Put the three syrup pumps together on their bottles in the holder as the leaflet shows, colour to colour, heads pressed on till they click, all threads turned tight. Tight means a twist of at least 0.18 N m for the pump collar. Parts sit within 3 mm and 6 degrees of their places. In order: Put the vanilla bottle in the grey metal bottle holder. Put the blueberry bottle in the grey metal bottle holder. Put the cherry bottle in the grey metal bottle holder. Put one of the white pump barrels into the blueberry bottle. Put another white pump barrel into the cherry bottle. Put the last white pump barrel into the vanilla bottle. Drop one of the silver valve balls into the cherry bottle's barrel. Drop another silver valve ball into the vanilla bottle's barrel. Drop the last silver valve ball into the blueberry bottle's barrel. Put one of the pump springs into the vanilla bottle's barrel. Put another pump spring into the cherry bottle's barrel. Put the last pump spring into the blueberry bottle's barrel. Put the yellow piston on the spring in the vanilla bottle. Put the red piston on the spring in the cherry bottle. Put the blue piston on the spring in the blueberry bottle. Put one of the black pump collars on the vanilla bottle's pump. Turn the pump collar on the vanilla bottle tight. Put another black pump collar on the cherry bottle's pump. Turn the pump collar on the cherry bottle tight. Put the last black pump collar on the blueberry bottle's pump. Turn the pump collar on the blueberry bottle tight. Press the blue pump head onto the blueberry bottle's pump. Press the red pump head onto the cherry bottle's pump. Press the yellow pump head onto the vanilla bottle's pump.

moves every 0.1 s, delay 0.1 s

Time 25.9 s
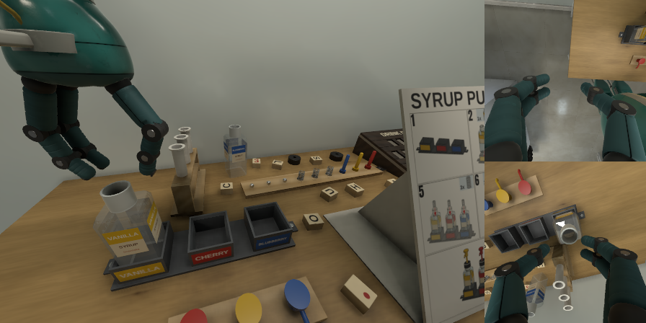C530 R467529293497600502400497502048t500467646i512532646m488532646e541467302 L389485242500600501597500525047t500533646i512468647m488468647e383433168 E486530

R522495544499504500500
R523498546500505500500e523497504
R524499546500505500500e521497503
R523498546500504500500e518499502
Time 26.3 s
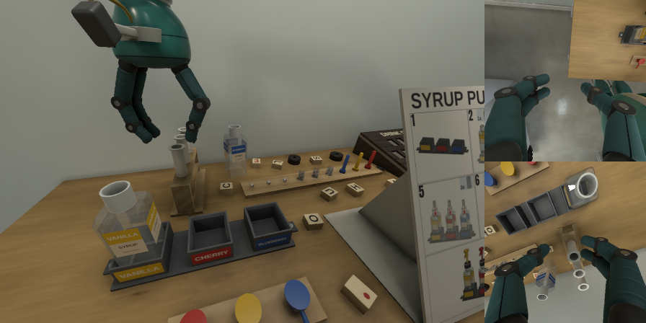C530 R477526313497600501400497509048t500467646i512532646m488532646e551465305 L389485242500600501597500525047t500533646i512468647m488468647e383433168 E486530

R523498546500504500500e515501502
R523498546500505500500e512500501
R523499546500505500500
R523498546501504500500
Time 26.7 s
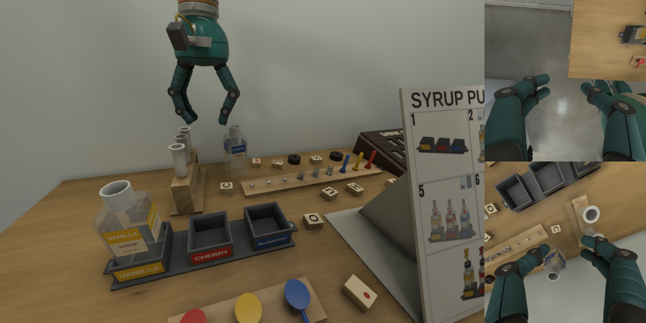C530 R487525333497600500401497516048t500467646i512532646m488532646e558465305 L389485242500600501597500525047t500533646i512468647m488468647e383433168 E486530

R523500545501504500500
R522502543500505500500
R517507534500504500500
R510513520
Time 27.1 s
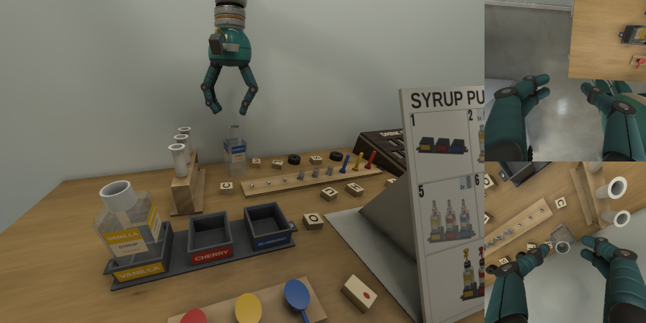C530 R498526352497600500403497523048t500467646i512532646m488532646e558467305 L389485242500600501597500525047t500533646i512468647m488468647e383433168 E486530

R505513509501501500500
R501507503
R500503501
hold
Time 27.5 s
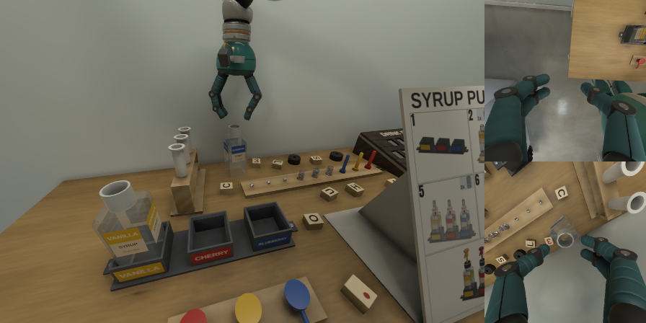C530 R499530356497600500403497524048t500467646i512532646m488532646e556469305 L389485242500600501597500525047t500533646i512468647m488468647e383433168 E486530

hold
hold
R500505499
R500510499
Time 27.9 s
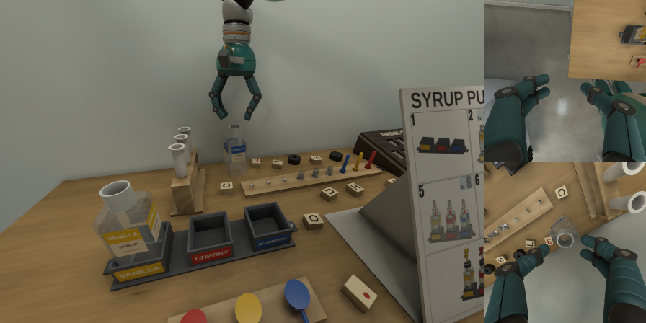C530 R500531356497600501403497524048t500467646i512532646m488532646e557469305 L389485242500600501597500525047t500533646i512468647m488468647e383433168 E486530

R500516499500500501500
R500518499
R500517500
R500512500
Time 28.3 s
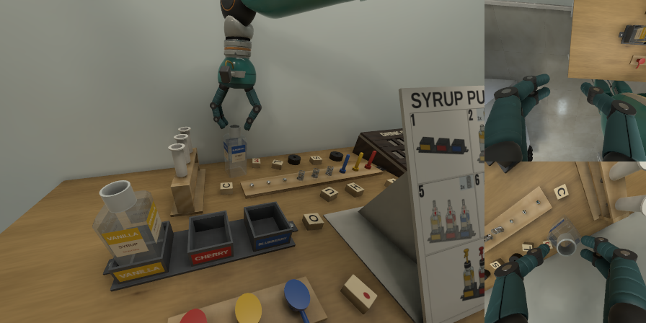C530 R500538355496600501403496524048t500467646i512532646m488532646e557473305 L389485242500600501597500525047t500533646i512468647m488468647e383433168 E486530

R500507500
R500503500
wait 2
Rt500505500i500496500m500496500
hold
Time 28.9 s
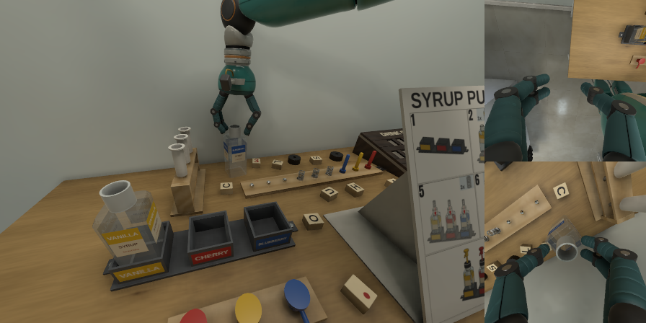C530 R500540356496600501403496524048t500467646i512532646m488532646e557475305 L389485242500600501597500525047t500533646i512468647m488468647e383433168 E486530

Rt500505500i500496500m500496500
Rt500505500i500496500m500496500
Rt500505500i500496500m500496500
Rt500505500i500496500m500496500
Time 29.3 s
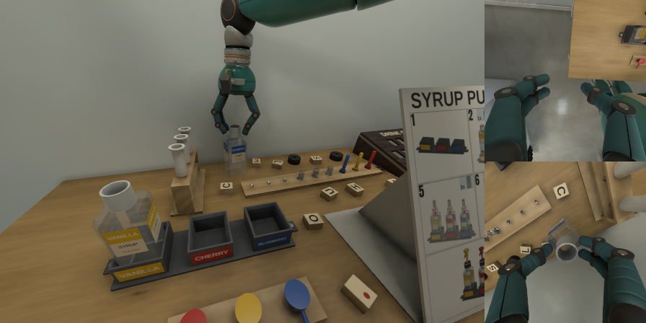C530 R500540356496600501403496524038t500473646i512528646m488527646e557475305 L389485242500600501597500525047t500533646i512468647m488468647e383433168 E486530

Rt500505500i500496501m500496501
Rt500505500i500496501m500496501
Rt500505500i500495500m500496500
Rt500501500i500494500m500498500
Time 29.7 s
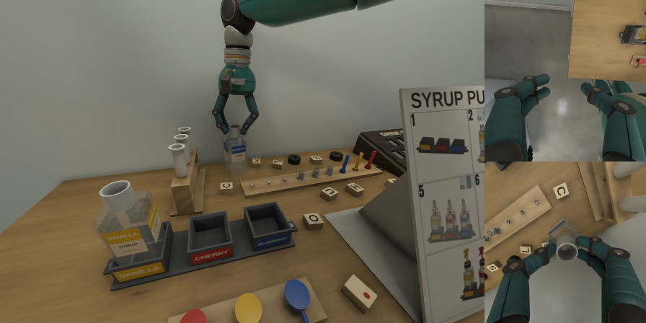C530 R500540356496600501403496524028t500478646i512523647m488523647e557475305 L389485242500600501597500525047t500533646i512468647m488468647e383433168 E486530

Ri500494500m500499500
Rt500505498i500497499m500496499
Rt500512496i500494497m500491497
hold
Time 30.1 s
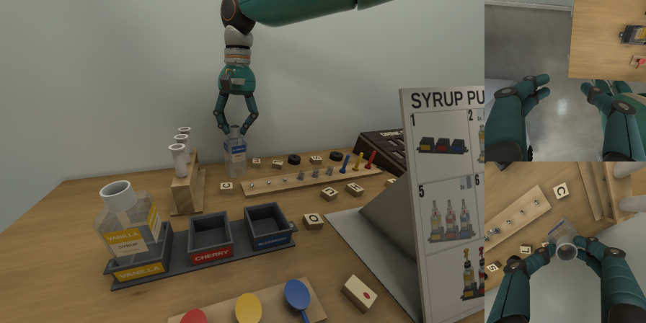C530 R500540356496600501403496524025t500479646i512520647m488522647e557475305 L389485242500600501597500525047t500533646i512468647m488468647e383433168 E486530

R500497500t500512496i500493497m500491497e500494500
R500490500i500492497m500491497
R502483494500501500500t500512495
R505479481500502500500t500513495m500490497
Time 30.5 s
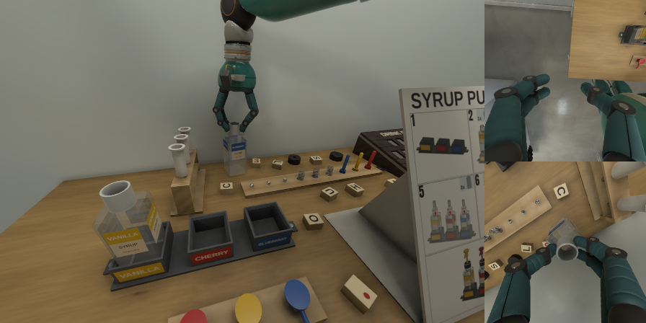C530 R500538355496600501403496524023t500480645i512520646m488521646e557473305 L389485242500600501597500525047t500533646i512468647m488468647e383433168 E486530

R510479469500503500500
R514483457500504500500t500513495i500490497m500489497
R515487450499504500500t500515494i500489497m500488496
R515489449499504500500t500516494i500488497m500487496e534488495
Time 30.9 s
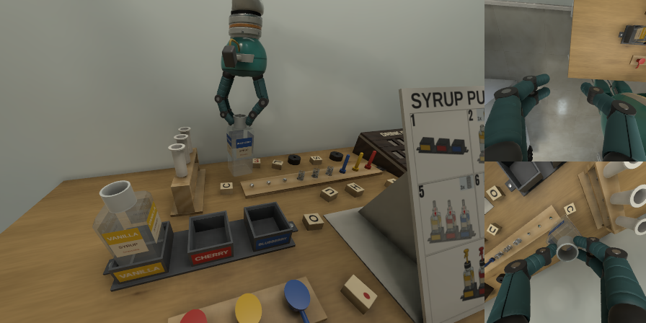C530 R504529340496600502404496529023t500481645i512520646m488522647e571468305 L389485242500600501597500525047t500533646i512468647m488468647e383433168 E486530

R515490449499504499500
R515490448499503499500i500488496
R515491449499503500500
R515493451499504500500
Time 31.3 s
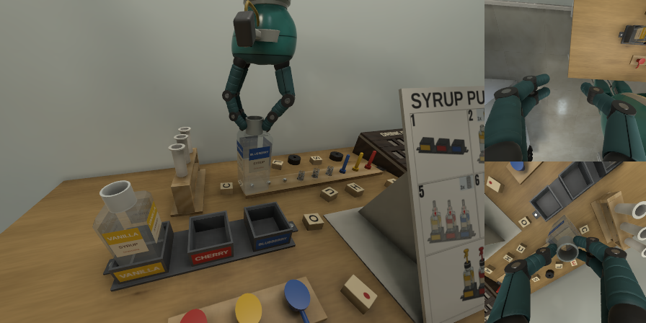C530 R511525317497600502406496534023t500481645i512520647m488521646e585463303 L389485242500600501597500525047t500533646i512468647m488468647e383433168 E486530

R513499459499503500500
R508508472499502500500e508499497
R503510485
R501506495
